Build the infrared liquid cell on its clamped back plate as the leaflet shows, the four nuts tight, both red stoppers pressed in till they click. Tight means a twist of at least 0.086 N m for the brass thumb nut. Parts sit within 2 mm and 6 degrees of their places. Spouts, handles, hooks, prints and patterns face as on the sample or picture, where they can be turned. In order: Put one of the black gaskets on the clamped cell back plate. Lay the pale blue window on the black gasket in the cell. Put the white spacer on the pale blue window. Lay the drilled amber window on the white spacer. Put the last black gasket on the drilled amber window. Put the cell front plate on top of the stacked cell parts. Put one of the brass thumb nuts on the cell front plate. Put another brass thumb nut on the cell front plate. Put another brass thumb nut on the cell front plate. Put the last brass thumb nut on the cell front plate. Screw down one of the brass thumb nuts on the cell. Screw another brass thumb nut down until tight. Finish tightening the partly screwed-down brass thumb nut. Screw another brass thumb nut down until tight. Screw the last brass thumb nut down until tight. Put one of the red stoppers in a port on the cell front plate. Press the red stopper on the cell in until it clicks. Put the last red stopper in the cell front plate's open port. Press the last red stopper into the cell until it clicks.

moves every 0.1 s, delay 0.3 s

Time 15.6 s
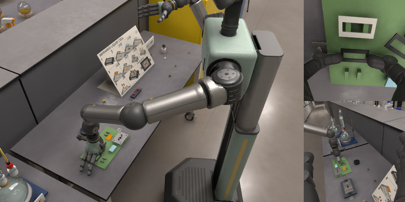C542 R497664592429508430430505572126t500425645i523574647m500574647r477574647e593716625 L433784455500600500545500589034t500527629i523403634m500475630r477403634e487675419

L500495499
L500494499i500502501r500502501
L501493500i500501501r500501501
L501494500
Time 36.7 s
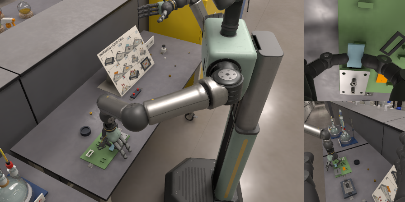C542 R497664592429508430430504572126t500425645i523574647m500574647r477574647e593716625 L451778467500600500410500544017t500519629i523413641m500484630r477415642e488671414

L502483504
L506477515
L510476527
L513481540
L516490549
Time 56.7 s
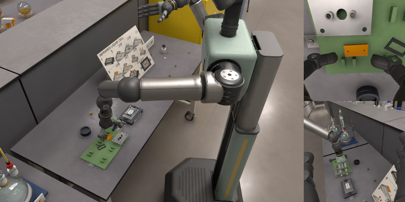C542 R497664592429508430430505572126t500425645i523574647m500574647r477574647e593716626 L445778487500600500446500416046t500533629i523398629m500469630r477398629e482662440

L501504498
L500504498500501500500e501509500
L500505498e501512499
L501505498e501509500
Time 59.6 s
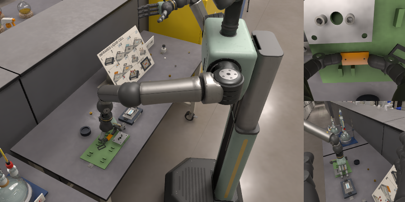C542 R497664592429508430430505572126t500425645i523574647m500574647r477574647e593716625 L445784487500600500445500416036t500528629i523407637m500475630r477407637e483668440

L501494499i500505503m500505499r500502501
L501493499r500503502
L500493499r500504502
Lr500504502
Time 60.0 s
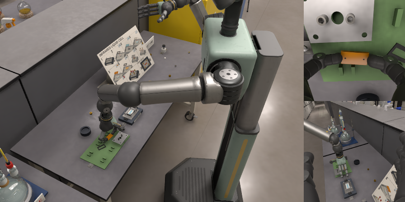C542 R497664592429508430430505572126t500425645i523574647m500574647r477574647e593716625 L445782487500600500445500416034t500527629i523413641m500476630r477408638e482667440

L501498500
Lm500505498r500503502
hold
L501499499
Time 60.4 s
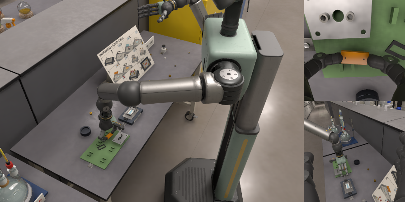C542 R497664592429508430430505572126t500425645i523574647m500574647r477574647e593716625 L445781487500600500445500416034t500527629i523415642m500476631r477413640e482666439

L501494498500499500500
L499487497
L491484491501497500500
L482486482501495500500
L477494475500493500500
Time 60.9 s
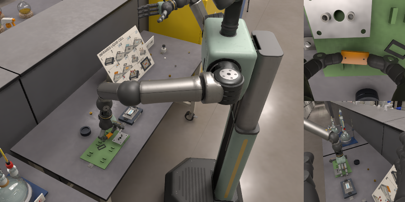C542 R497664592429508430430505572126t500425645i523574647m500574647r477574647e593716625 L444778487500600500446500416034t500527629i523415642m500476631r477415642e482664438

L477502475500494500500
L483508482500495500500
L491511491
L498508497500499501500
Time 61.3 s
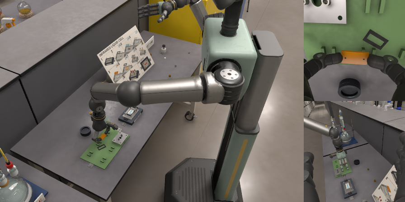C542 R497664592429508430430505572126t500425645i523574647m500574647r477574647e593716625 L435775478500600500453501412034t500527629i523415642m500476631r477415642e482664435

L501503498
hold
L501499499
hold
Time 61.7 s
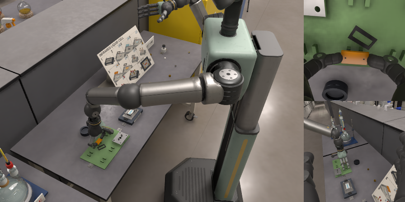C542 R497664592429508430430505572126t500425645i523574647m500574647r477574647e593716625 L433779476500600500456500410034t500527629i523415642m500476631r477415642e483667436

L501500500
L501502500
L501503500
L500502499
L501502499
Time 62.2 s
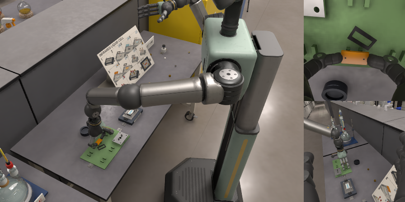C542 R497664592429508430430505572126t500425645i523574647m500574647r477574647e593716625 L433779476500600500456500410034t500527629i523415642m500476631r477415642e483667436

L501503499e500508502
L501502499e501507501
Le500504502
L501499499
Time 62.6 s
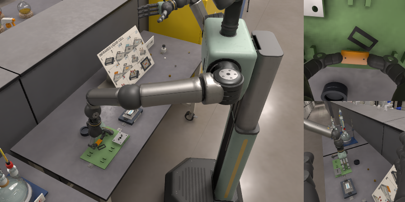C542 R497664592429508430430505572126t500425645i523574647m500574647r477574647e593716625 L433780476500600500456500410034t500527629i523415642m500476631r477415642e483668437

hold
hold
hold
hold
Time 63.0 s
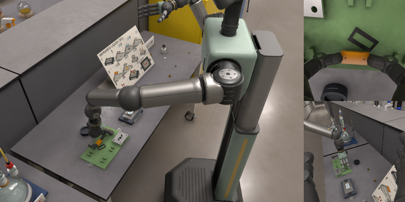C542 R497664592429508430430504572126t500425645i523574647m500574647r477574647e593716625 L433781476500600501456500410034t500528629i523415642m500476630r477415642e483670437

hold
Lt500498499m500503499
Lt500499500m500501500
Lt500501500m500499500
hold
Lt500502500m500498500
Lt500504500i500493496m500496500r500493496
Lt500505500i500488492m500494500r500488492
Li500487491r500488492
Li500489492r500491493
Lt500501500i500493494r500493494
Li500496496r500496496
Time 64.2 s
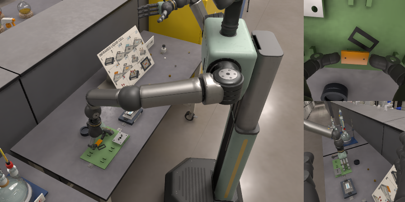C542 R497664592429508430430505572126t500425645i523574647m500574647r477574647e593716625 L432781476500600500456500410042t500531629i523408637m500471631r477408637e483670437

hold
L501498498i500496496
L501497498i500496496
L501495499500501500500t500498500m500503500r500495495
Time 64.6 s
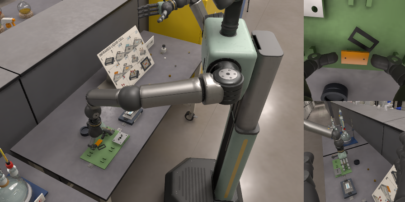C542 R497664592429508430430505572126t500425645i523574647m500574647r477574647e593716625 L432781476500600500456500410046t500533629i523401633m500469631r477402633e483670437

L501492500500504499500t500495500m500505500
L501491500500511499500t500492500m500505500
L501492499499522499500m500505500
L501493499499532498500m500505500e499498509
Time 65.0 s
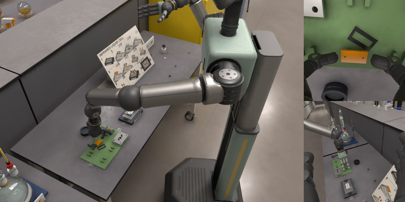C542 R497664592429508430430505572126t500425645i523574647m500574647r477574647e593716625 L433780476500600500454500411044t500532629i523402633m500470631r477403634e483669436

L500492499500539497500m500505500e499501509
L501493499500541496500t500498500m500503500e500501511
L500492500500541496500t500502499e501499514
L500494500501543496500t500499498i500497498m500504498r500497498e501502514
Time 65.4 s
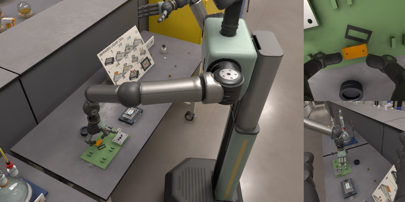C542 R497664592429508430430505572126t500425645i523574647m500574647r477574647e593716625 L433776476503600499425501434032t500526629i523402633m500476631r477402633e482666438

L500497499502543496500t500499499i500495496m500501500r500495496e500505514
L500501499502540496500i500496496m500502499e501508516
L500504499502536496500t500498501m500498501
L501505500502529497500i500498498e502511514
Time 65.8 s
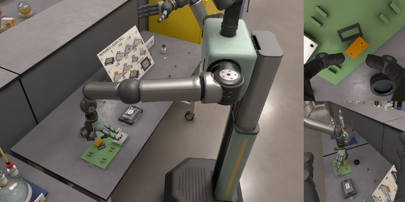C542 R497664592429508430430504572126t500425645i523574647m500574647r477574647e593716626 L432774476507600497401507491028t500525629i523401633m500480630r477401633e482666442

L501505499501518499500t500499500i500498498e501512510
L502505498500510499500e503510508
L501502499
hold
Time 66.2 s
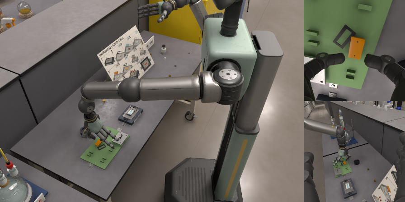C542 R497664592429508430430504572126t500425645i523574647m500574647r477574647e593716625 L432776476511599495409512539027t500523629i523401632m500479630r477399630e483669448

Li500497498
hold
L502501498501500502500i500496496
L502504498503500505500
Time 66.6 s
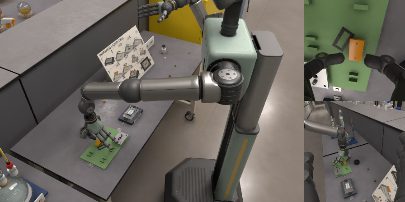C542 R497664592429508430430505572126t500425645i523574647m500574647r477574647e593716625 L432777476511599494411513544027t500523629i523402633m500478631r477399630e483671450

L502506498504500507500
L502506498504500507500
L502506499503500505500
L501506499
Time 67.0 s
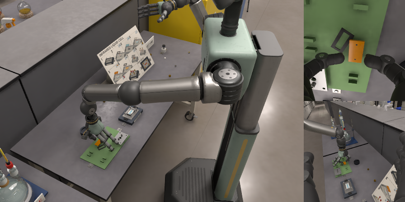C542 R497664592429508430430505572126t500425645i523574647m500574647r477574647e593716625 L432778476506600497410507544027t500523629i523398630m500478631r477398630e483671445

L501504500
hold
hold
Lt500499500m500501500
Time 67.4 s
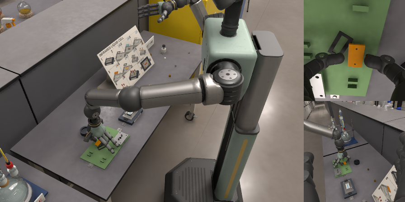C542 R497664592429508430430504572126t500425645i523574647m500574647r477574647e593716625 L432781476500600500410501544027t500523629i523398629m500478631r477398630e483671438

L501500498t500495500m500505500
hold
Lm500505500
Lt500497500m500505500
Lt500502500m500501500
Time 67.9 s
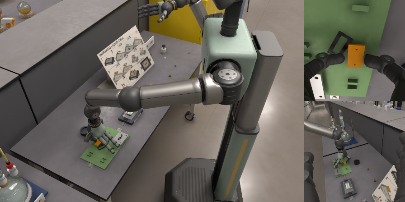C542 R497664592429508430430505572126t500425645i523574647m500574647r477574647e593716625 L432782476501600500410501544023t500521629i523398629m500481631r477398630e483671438

Lt500500499i500503503m500504498r500501501
Li500505504m500504497r500504503
Lt500497499i500506505m500505498r500506505
Lt500497499i500506505r500506505
Li500506505r500506505
